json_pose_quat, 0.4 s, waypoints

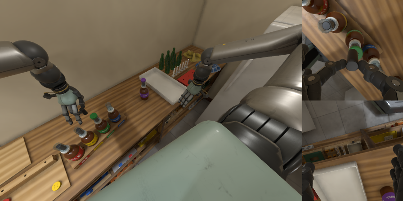R 361 -504 1097, 0 -1 -100, 0 100 -1, 126, tips 0 -75 145, 23 74 147, 0 74 147, -23 74 147. L 573 118 1190, -1 0 -100, 88 -48 -1, 16, tips 0 17 145, 23 -78 144, 0 -17 146, -23 -79 145. Base. Camera 119 -41 1656, 52 -32 -79, -52 -85 0
{"right": {"position": [0.361, -0.504, 1.097], "rotation": [0.001, 0.000, -1.000, 0.005], "gripper": 0.126, "thumb": [0.000, -0.075, 0.145], "index": [0.023, 0.074, 0.147], "middle": [0.000, 0.074, 0.147], "ring": [-0.023, 0.074, 0.147]}, "left": {"position": [0.573, 0.118, 1.190], "rotation": [0.002, -0.861, -0.508, 0.004], "gripper": 0.016, "thumb": [0.000, 0.017, 0.145], "index": [0.023, -0.078, 0.144], "middle": [0.000, -0.017, 0.146], "ring": [-0.023, -0.079, 0.145]}, "base": [0.000, 0.000, 0.000]}

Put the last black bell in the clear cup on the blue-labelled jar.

{"right": {"position": [0.361, -0.503, 1.097]}, "left": {"position": [0.626, 0.018, 1.165], "rotation": [0.001, -0.861, -0.508, -0.002], "gripper": 0.002, "thumb": [0.000, 0.009, 0.142], "middle": [0.000, -0.005, 0.142]}}
